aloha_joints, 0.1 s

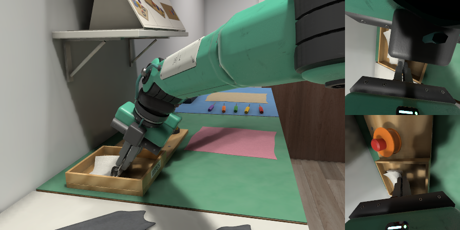R joints 79 5 -81 70 -129 75 157, 750 86 56, 51 11 -85, -86 1 -51, 3. L joints 97 36 -109 90 71 -53 -28, 746 175 56, 51 -11 -85, -86 1 -51, 3. Torso joints 513. Base. Camera 490 748 313, 24 -94 -24, -97 -24 -2
[1.693, 0.631, -1.896, 1.579, 1.231, -0.930, -0.492, 0.03, 1.378, 0.080, -1.422, 1.230, -2.247, 1.303, 2.732, 0.03, 0.513, 0.000, 0.000, 0.000]

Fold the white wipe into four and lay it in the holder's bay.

[1.681, 0.616, -1.889, 1.551, 1.335, -0.978, -0.555, 0.04, 1.362, 0.069, -1.399, 1.193, -2.163, 1.339, 2.690, 0.00, 0.513, 0.000, 0.000, 0.000]
